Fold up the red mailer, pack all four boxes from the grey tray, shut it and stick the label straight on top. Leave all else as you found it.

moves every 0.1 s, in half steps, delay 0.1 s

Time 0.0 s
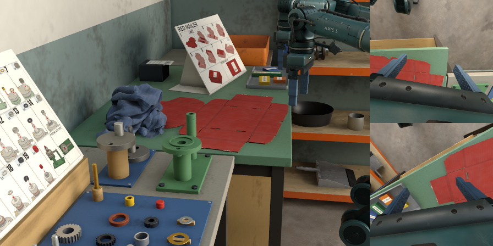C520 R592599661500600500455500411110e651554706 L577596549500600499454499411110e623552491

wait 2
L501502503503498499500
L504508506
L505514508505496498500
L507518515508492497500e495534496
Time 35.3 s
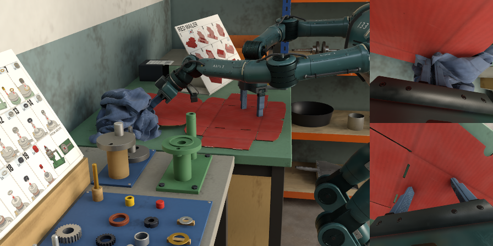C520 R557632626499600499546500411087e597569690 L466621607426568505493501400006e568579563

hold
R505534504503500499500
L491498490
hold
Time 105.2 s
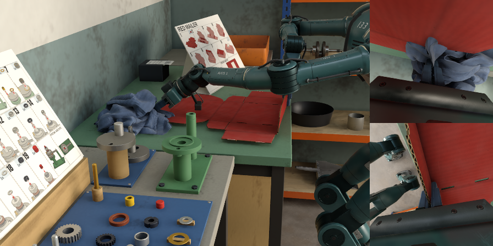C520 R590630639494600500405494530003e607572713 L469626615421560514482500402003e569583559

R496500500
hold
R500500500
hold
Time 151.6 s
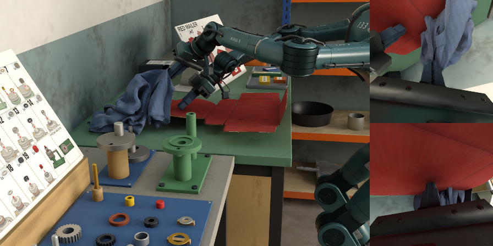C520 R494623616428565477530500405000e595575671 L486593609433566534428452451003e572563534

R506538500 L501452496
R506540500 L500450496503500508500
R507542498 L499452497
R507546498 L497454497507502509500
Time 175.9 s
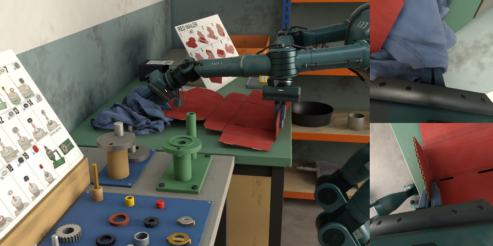C520 R572629579491597476405499532003e595576665 L458613607416551516449432448003e567573560

hold
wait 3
L499502497501500498531
hold
hold
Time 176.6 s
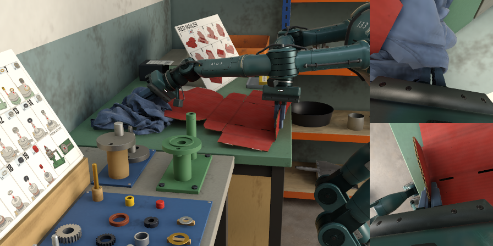C520 R572629579491597476405499532003e595576665 L457613607416552517448432448010e567573560

hold
R501500498
hold
L500502500
hold
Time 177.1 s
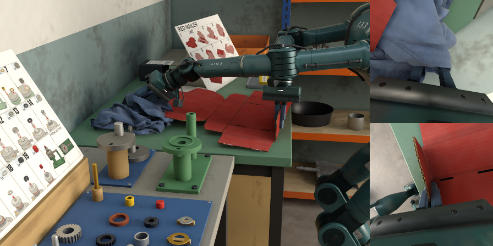C520 R572629579492597476406500533003e595576665 L457614607416552517448432448034e567573560

hold
hold
L507496498
L519488496
L529482492e501474453
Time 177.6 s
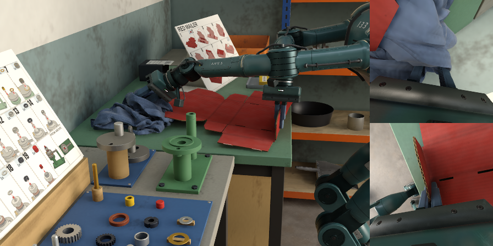C520 R572629579492597476406500533003e595576665 L458613606416552517448433448034e567572559

L533482491
L533480491
L531478491
L529470485
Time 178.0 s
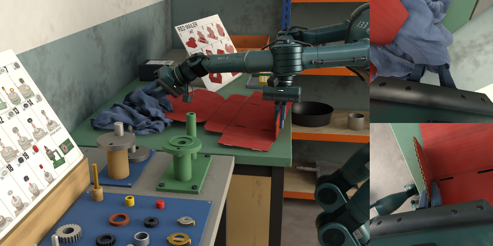C520 R572629579492597476406500533003e595576665 L466609605416551517448432447034e568568549

L525464479
L521456474
L520454469
L516464476
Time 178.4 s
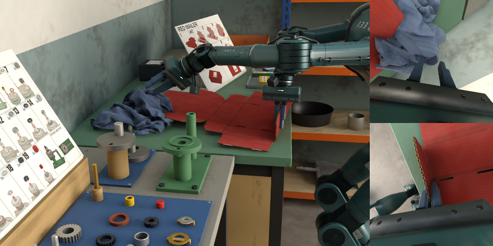C520 R572629579492597476406500533003e595576665 L471599599416551517448432447034e571562537

L507482488
L501496498
hold
hold
hold
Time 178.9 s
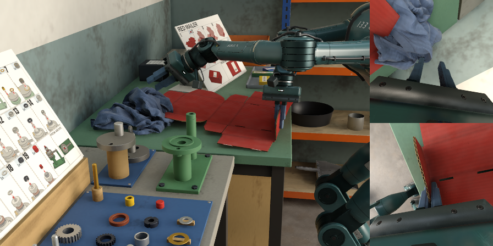C520 R572629579492597476406500533003e595576665 L472596597416552517448432447034e571561535

hold
R500488500496500500500 L511500493518494481496
R502474501493500502500 L524500488536488462500
R501468503492500503500e499498519 L527496485545486455500e507490481
R501468503493500502500 L527498485545486455500
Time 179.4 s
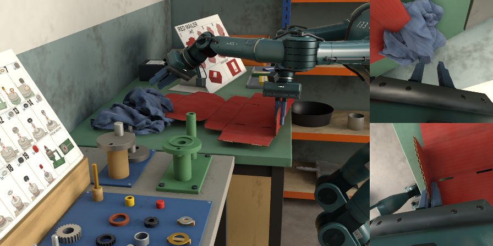C520 R572625579490596473406500533003e595576667 L476596596425562522442453434030e572560533

R501470503493500502500 L527498485545486455500
R501468503495498502500 L529498485546486453500
R501468503493498502500 L529500485546486453500
R501470503493500502500 L526500487543486454500
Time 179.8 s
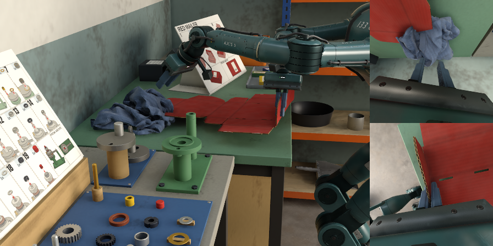C520 R572618580489594468406500533003e595574670 L482596592445574538442499419030e574561529

R499468502493500502500 L527498485543486454500
R499468502493498502500 L527498485545486455500
R501468503492498503500 L527500485545486455500
R501470503492498503500 L527498485543486454500e505516487
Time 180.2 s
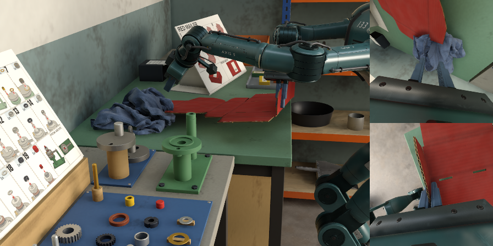C520 R572612581487592463406501533003e595573673 L488596589465573558458544420030e575565527

R502470501492498503500 L527498485543486454500e508516486
R502470501492500503500 L525498486542488458500
R500482500 L514500490527492474500
hold
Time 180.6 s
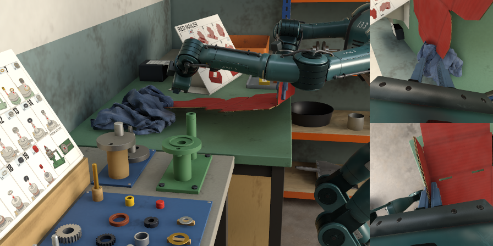C520 R573605581485590458406500534003e595571676 L493596586479561577484575436030e576569524

R500498500498498499500 L502500501501500498500
hold
R500500500
L500504500
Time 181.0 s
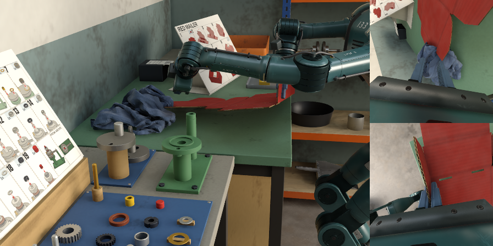C520 R572605581486590458406500534003e595571676 L493596586480560578486577437030e576570523

L502522501499498502500
L503544499500494504500
L503556497500492504500
L504556495500492504500
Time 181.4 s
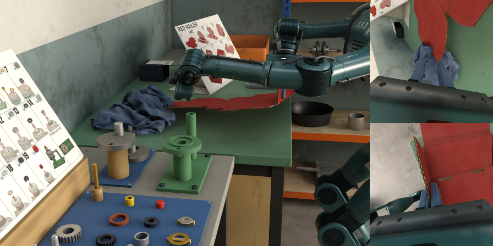C520 R572605581486590458406500534003e595571676 L494602586477559577486577437030e578573521

L504556495500494504500
L504552495500494504500
L503530499501496503500
R500500500497498501500 L500510500
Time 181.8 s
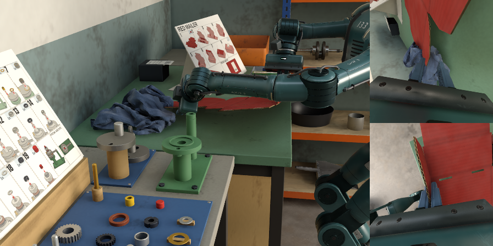C520 R572605581486590458406501534003e595571676 L495613585471558576487576437030e581579518

hold
hold
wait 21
L500498506
L501496515
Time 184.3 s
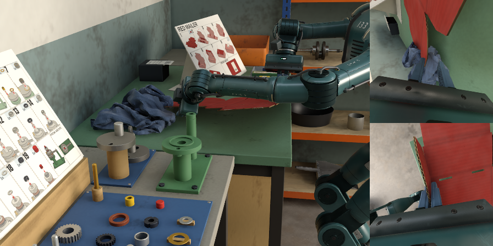C520 R572605581485589458406500533003e595571677 L495614585471558576487576437030e581580517

L502498524
L500502528e495494509
L499506530502500501500
L501508530
